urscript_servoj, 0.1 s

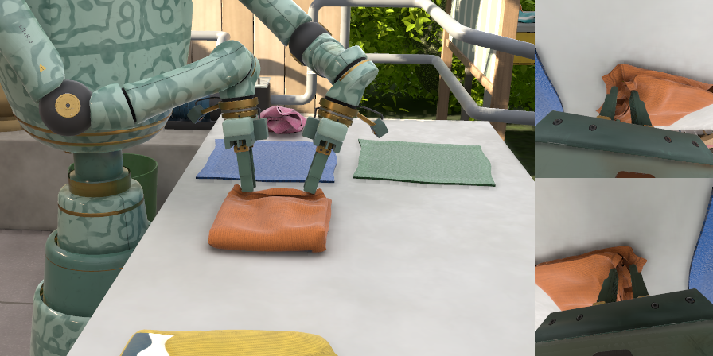R joints 31 -10 -63 86 142 128 159, 356 95 837, 20 -2 -98, -63 76 -15, 22. L joints 39 33 -46 90 98 -104 -68, 442 166 840, -11 -34 -93, 68 -71 18, 22. Torso joints 376. Base. Camera 1259 -718 1269, -68 65 -33, 69 72 0
servoj([0.5434, -0.1814, -1.1045, 1.4929, 2.4769, 2.2386, 2.7714]) # right
rq_move(204) # right
servoj([0.6800, 0.5760, -0.8049, 1.5633, 1.7115, -1.8151, -1.1939]) # left
rq_move(203) # left
set_torso([0.376])
set_base([0.000, 0.000, 0.0000])

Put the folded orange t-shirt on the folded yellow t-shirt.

servoj([0.5385, -0.1842, -1.1014, 1.5026, 2.5235, 2.2181, 2.7886]) # right
rq_move(195) # right
servoj([0.7016, 0.5898, -0.8360, 1.5718, 1.7476, -1.8721, -1.1492]) # left
rq_move(196) # left
